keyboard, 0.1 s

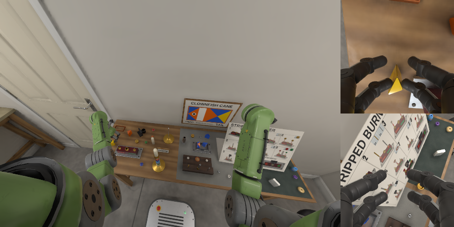R 435 530 301, 49 86 14, 28 -1 -96, 28, tips 18 -23 147, 18 22 146, -18 23 146, -18 -23 146. L -436 786 437, 0 100 0, 100 0 -6, 29, tips 18 22 147, 18 -22 147, -18 -14 145, -18 14 145. Base. Camera 831, 0 75 67, 100 0 0

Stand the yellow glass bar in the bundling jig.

L> middle 0 1 0 ring 0 -2 -1
